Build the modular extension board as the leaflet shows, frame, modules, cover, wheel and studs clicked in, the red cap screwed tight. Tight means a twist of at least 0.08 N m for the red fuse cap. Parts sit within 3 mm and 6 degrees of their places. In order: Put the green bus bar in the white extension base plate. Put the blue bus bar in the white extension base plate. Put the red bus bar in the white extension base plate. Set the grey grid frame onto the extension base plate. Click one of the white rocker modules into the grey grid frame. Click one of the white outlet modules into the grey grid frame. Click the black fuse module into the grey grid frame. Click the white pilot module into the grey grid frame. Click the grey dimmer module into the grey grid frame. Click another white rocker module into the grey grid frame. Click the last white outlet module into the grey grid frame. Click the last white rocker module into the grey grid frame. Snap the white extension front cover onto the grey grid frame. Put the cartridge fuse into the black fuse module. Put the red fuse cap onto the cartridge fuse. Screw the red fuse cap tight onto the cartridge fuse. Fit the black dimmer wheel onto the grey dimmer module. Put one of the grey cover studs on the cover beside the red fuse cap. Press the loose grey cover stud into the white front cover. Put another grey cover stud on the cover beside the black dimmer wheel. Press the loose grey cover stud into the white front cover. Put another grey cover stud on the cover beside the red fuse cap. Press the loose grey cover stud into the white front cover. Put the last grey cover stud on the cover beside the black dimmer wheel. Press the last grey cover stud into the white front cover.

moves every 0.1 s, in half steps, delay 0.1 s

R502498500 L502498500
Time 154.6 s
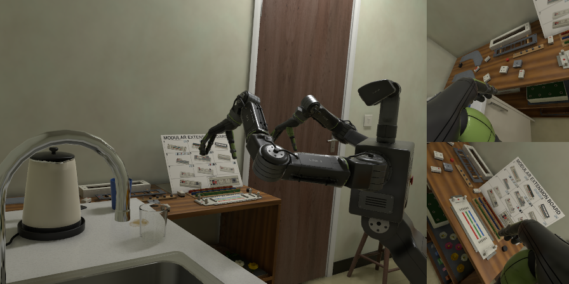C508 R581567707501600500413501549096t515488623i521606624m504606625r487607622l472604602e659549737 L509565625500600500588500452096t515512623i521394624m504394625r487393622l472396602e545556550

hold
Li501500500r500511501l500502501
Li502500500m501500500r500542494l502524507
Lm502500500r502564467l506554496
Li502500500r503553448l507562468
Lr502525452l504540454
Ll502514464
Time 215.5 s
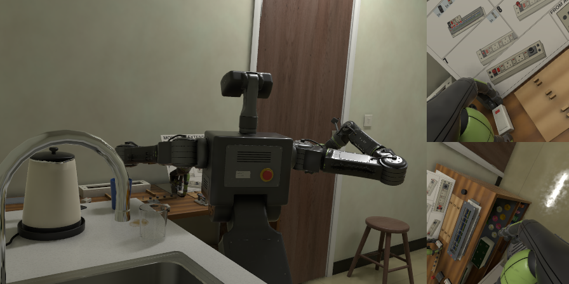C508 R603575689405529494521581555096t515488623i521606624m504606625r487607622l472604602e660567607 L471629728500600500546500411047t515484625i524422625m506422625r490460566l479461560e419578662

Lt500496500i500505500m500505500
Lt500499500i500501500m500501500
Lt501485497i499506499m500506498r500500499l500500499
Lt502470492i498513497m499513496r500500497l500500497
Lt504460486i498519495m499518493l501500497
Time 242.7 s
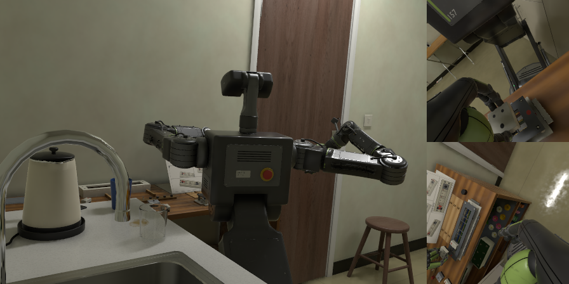C508 R603575689405529494521581555096t515488623i521606624m504606625r487607622l472604602e660566607 L507611712500600499449500586038t515480624i523427625m506427625r490457556l478458551e443557682

L570526538
L534538520
L508530509502498500500
hold
L498500498502500500500
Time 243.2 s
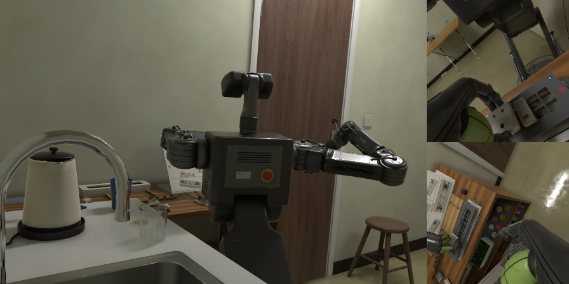C508 R603575689405529494521581555096t515488623i521606624m504606625r487607622l472604602e660567608 L520618719500600499445500584038t515480624i523427625m506427625r490457556l478458551e461562689

L500498498
hold
hold
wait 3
L498498498
L495498497
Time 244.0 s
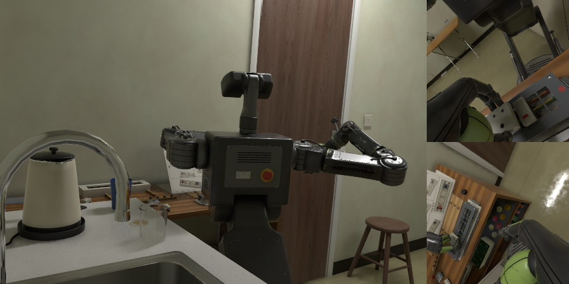C508 R603575689405529494521581555096t515488623i521606624m504606625r487607622l472604602e660567608 L520618719500600500446500584038t515480624i523427625m506427625r490457556l478458551e460562689

hold
hold
hold
L500500498502498500500
hold
L500504498502498500500
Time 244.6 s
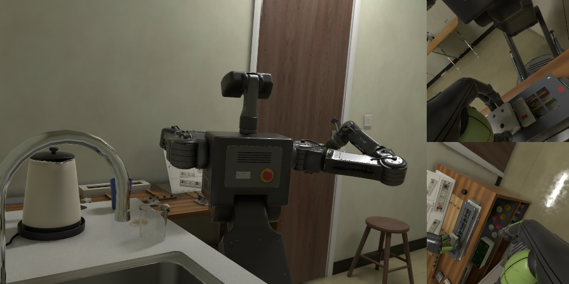C508 R603575689405529494521581555096t515488623i521606624m504606625r487607622l472604602e660567608 L520618719500600501445499584038t515480624i523427625m506427625r490457556l478458551e460562688

L500508498
L498518498
L498524498
L498526498e504510501
L498524498e504508501
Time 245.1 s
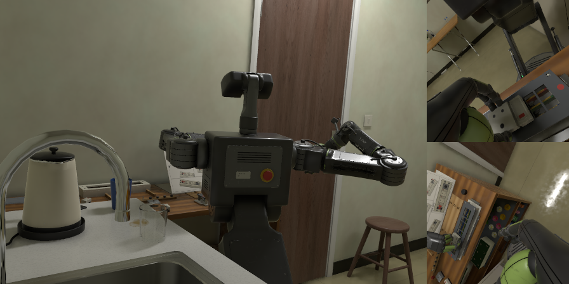C508 R603575689405529494521581555096t515488623i521606624m504606625r487607622l472604602e660567608 L520622719500600501445499583038t515480624i523427625m506427625r490457556l478458551e459564688

L498522498500500500500e504508501
hold
hold
L498510500t502469492i499515497m499514496
L498502500t501489498i500505499m500505499
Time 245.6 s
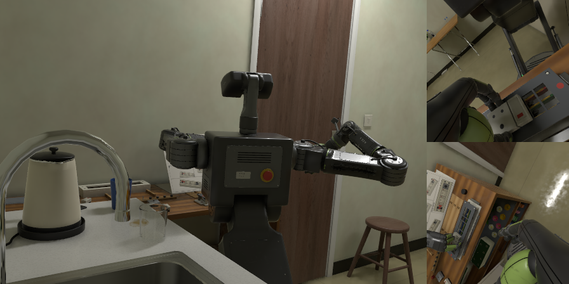C508 R603575689405529494521581555096t515488623i521606624m504606625r487607622l472604602e660567608 L520623719501600502444499583038t515481624i523428625m506428625r490457556l478458551e459564688

L498498500t500501500i500499500m500499500
L498494500500498500500t500503500i500497500m500497500
L496472501500494500500t500505500i500495500m500496500
L492450501500484500500t500508500i500491500m500492500r500502504l500502503
L486454503500462500500t500505500l501503505e457472486
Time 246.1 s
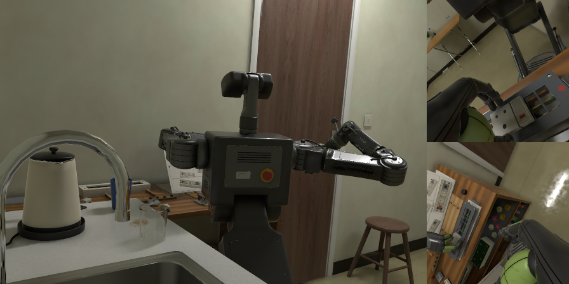C508 R603575689405529494521581555096t515488623i521606624m504606625r487607622l472604602e660567608 L519619719500600501442499581047t515486624i524423625m506424625r490457556l478458551e459563688

L481474506500438500500t500502500i500497500m500496500r500502507l501503505e437480479
L475486507498428500500t500499500l501501505e427482471
L475490507498424498500r500500502e427484467
L477492508500424498500t500499500r500500502l500500503e430480462
L477492508500424498500r500500502e440474464
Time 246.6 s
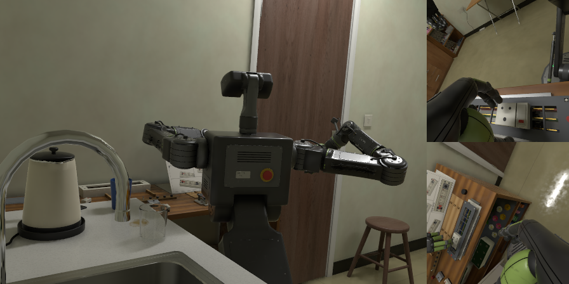C508 R603575689405529494521581555096t515488623i521606624m504606625r487607622l472604602e660567607 L514613721500600500406500535055t515489624i524419625m506418625r490459563l479461558e443557682

L477492508500426500500e448466463
L477492508500426500500r500500502e457460463
L475494507500424498500e467448463
L475492509500424498500r500501501e482432467
L477490508500426498500e501418471
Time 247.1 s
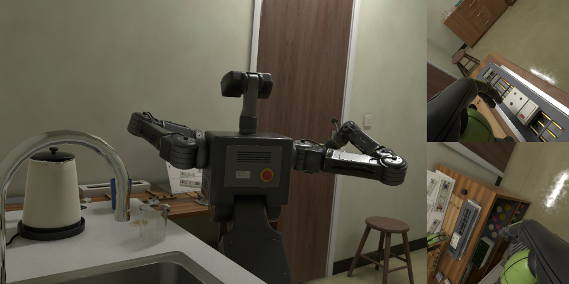C508 R603575689405529494521581555096t515488623i521606624m504606625r487607622l472604602e660567607 L508612724500600500406500466055t515488624i524419625m506418625r490459565l478461559e430547672

L481492508500428498500e530394476
L483494505500436498500e556388482
L483494505500444498500e560406485
L483494505500446500500e539446491
L481494506500440500500e500498498
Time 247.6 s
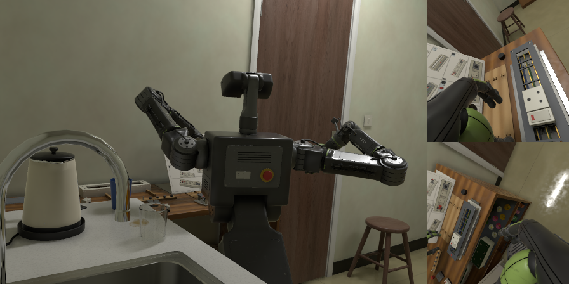C508 R603575689404529494521581555096t515488623i521606624m504606625r487607622l472604602e660567607 L504610725502600500440501420055t515488624i524419625m506418625r490460566l478461559e438522666

L479492508502432498500e473536507
L476492511502426498500e484534513
L476492513502424498500e511510516
L478492510500424498500e532494518
L477492508500424498500e540488519
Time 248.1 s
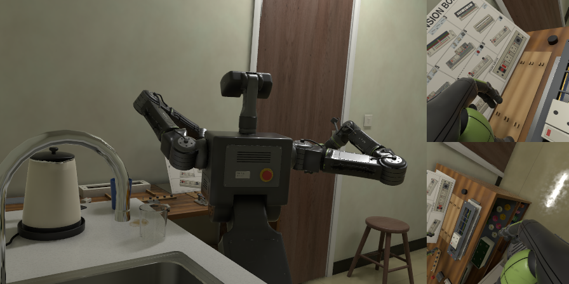C508 R602575689405529494521581555096t515488623i521606624m504606625r487607622l472604602e660567607 L498608728503600502500502400055t515488624i524419625m506418625r490460566l478461559e437525668

L473494507500424500500e544488520
L471494505502426500500e546490520
L468494504502426500500e544494518
L466494504500424500500
L466494502500424500500e525520524
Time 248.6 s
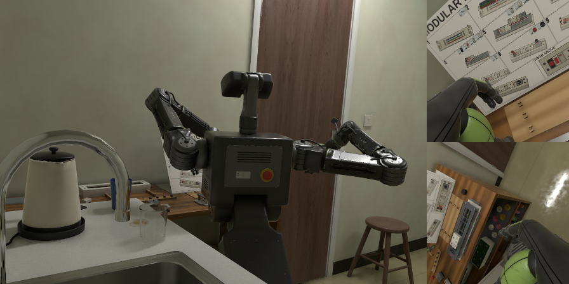C508 R603575689405529494521581555096t515488623i521606624m504606625r487607622l472604602e660567607 L490607729502600504564502424055t515488624i524419625m506418625r490460566l478461559e447523672

L464494501502424500500e511534526
L455496500502424500500e500542524
L451496497502426500500
L439496491502426500500
L426496483502426502500
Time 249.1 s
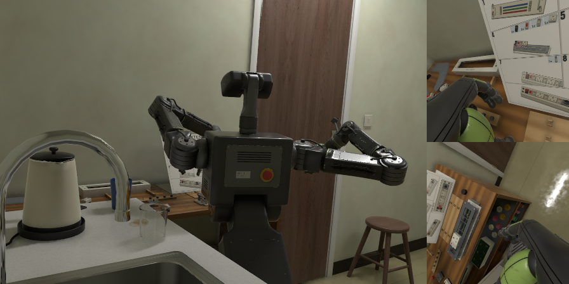C508 R603575689405529494521581555096t515488623i521606624m504606625r487607622l472604602e660567607 L479606729499600507599502484055t515488624i524419625m506418625r490460566l478461559e450530678

L405498471504440501500e460502483
L388502456505458503500e434496463
L380502445505476503500e419492446
L380504443505490503500e415494435
L382504443505496505500e415498426
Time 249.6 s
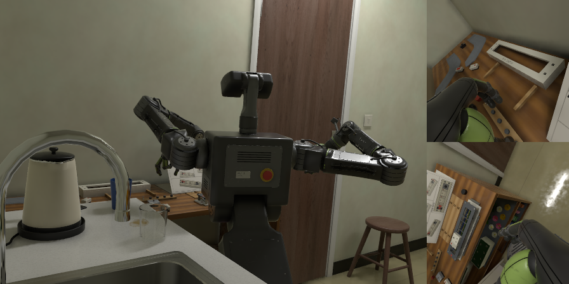C508 R603575689405529494521581555096t515488623i521606624m504606625r487607622l472604602e660567607 L452606719494599509597503525055t515488624i524419625m506418625r490460566l478461559e436531671

L383506442503498506500e420504421
L383506442503498504500e421512413
L383506442503498504500e417536406
L381506441503498506500e417558395
L381506441505496505500e429566391
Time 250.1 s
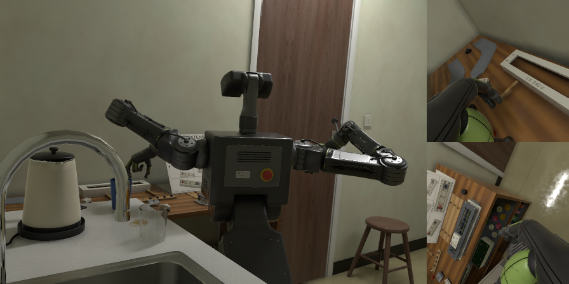C508 R603575689405529494521581555096t515488623i521606624m504606625r487607622l472604602e660567607 L420608703491599513596506527055t515488624i524419625m506418625r490460566l478461559e414534648

L382506443505496505500e445564390
L386506444505496505500e460566396
L424504461e476550427
L468502484
hold
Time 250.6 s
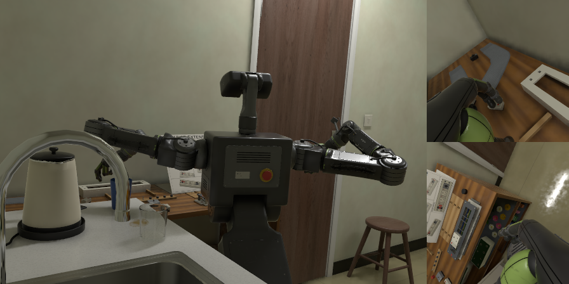C508 R602574688405529494521581555096t515488623i521606624m504606625r487607622l472604602e660567608 L394609690487598516595507530055t515488624i524419625m506418625r490460566l478461559e400551621

hold
hold
hold
L500498502
L501500504
